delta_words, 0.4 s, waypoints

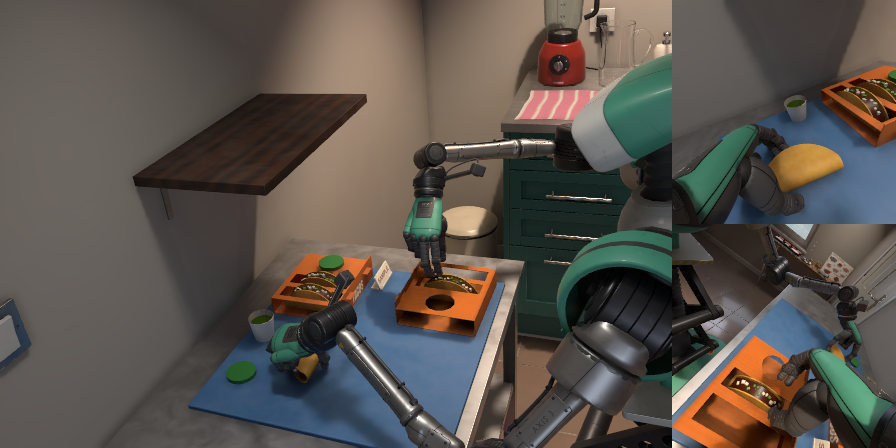R 126 726 1185, 10 99 -1, -38 3 -92, 39, tips 15 19 124, 24 73 125, 6 73 126, -10 41 59, -21 40 54. L -156 796 1007, 8 92 37, 92 7 -38, 63, tips 15 -6 125, 24 -85 126, 6 -84 126, -10 -40 66, -21 -39 59. Base. Camera 827, -5 46 89, 99 12 0

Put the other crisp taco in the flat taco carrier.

R left 17 up 25 away 14 tipnear 2 cw 16 tipright 4 open 16t500492499i500509500m500510499r500499505l500499503 L up 1 tipaway 0 close 13t500495500i500508500m500509500r500499499l500500499 B500500500
